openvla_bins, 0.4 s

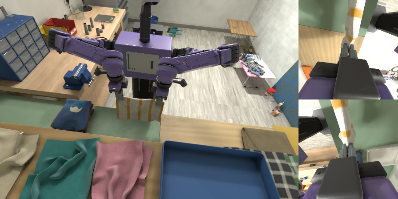R -145 -13 762, -1 65 76, -12 75 -65, 9. L 47 12 756, -11 64 76, 11 -75 65, 9. Base. Camera 1686, 6 -65 -76

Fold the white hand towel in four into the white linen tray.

127 128 128 127 128 128 13 128 128 128 128 128 128 12 128 128 106
